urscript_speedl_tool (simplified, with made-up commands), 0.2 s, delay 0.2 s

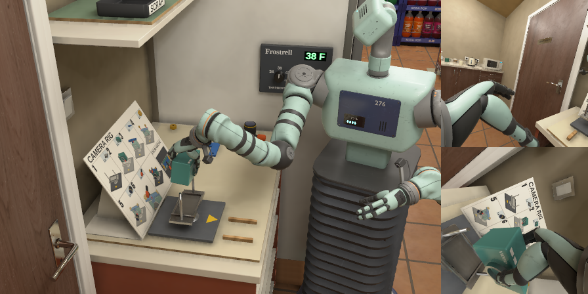R -107 735 1260, 7 92 39, -96 -4 26, 57, tips 13 6 104, 17 77 107, 4 75 106. L 368 770 1078, -87 45 19, 32 25 91, 81, tips 13 10 103, 18 -89 104, 3 -89 105. Base. Camera 952, 0 48 88, 100 1 0

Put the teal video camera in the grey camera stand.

right: speedl(in_tool([0.055, -0.007, 0.115, 0.00, 0.00, 0.00]), a=5)
right: rq_move(123)
right: set_thumb([0.000, 0.000, 0.000])
right: set_index([0.000, 0.000, 0.000])
right: set_middle([0.000, 0.000, 0.000])
left: speedl(in_tool([0.000, 0.000, 0.000, 0.00, 0.00, 0.00]), a=5)
left: rq_move(0)
left: set_thumb([0.000, 0.000, 0.000])
left: set_index([0.000, 0.000, 0.000])
left: set_middle([0.000, 0.000, 0.000])
set_base([0.000, 0.000, 0.00])
